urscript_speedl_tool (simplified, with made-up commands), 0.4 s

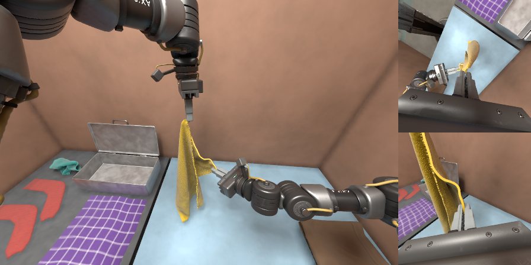R 65 449 388, -58 32 74, 75 -15 65, 3. L -32 225 418, 3 99 -15, -21 15 97, 3. Base. Head 6 34. Camera 1641, 0 57 82, 100 0 0

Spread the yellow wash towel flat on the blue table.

right: speedl(in_tool([0.020, 0.059, -0.043, 0.06, -0.27, -0.22]), a=5)
right: rq_move(255)
left: speedl(in_tool([0.000, 0.010, -0.001, -0.14, 0.08, 0.41]), a=5)
left: rq_move(242)
set_base([0.000, 0.000, 0.000])
set_head([0.00, 0.00])
